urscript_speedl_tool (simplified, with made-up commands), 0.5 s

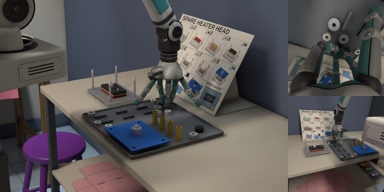R 86 611 1551, 0 100 0, 2 0 100, 10, tips 0 -13 146, 104 -34 137, 7 11 146, -8 10 146, -104 -34 137. Base. Camera 645, 0 36 93, 100 -1 0

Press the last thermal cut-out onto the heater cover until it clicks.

speedl(in_tool([0.066, 0.041, -0.100, 0.00, -0.01, 0.34]), a=5)
rq_move(255)
set_thumb([0.000, -0.001, 0.002])
set_index([-0.009, 0.004, 0.006])
set_middle([0.000, 0.000, 0.000])
set_ring([0.000, 0.000, 0.000])
set_little([0.010, 0.003, 0.008])
set_base([0.000, 0.000, 0.000])
